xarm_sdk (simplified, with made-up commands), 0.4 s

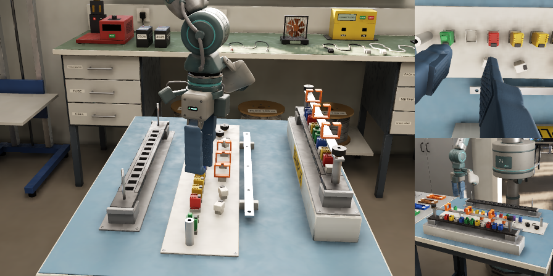R 672 3 121, -2 0 -100, 10 99 -1, 36. Base. Camera 875 -800 504, -22 90 -38, 97 24 1
arm.set_servo_cartesian([671.6, 2.7, 120.8, -179.6, -0.8, 174.1])
arm.set_gripper_position(341)
base.move(0.0, 0.0, 0.0)

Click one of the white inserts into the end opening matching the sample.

arm.set_servo_cartesian([706.0, 27.9, 57.4, -179.8, -0.2, 173.1])
base.move(0.1, -0.1, 0.0)
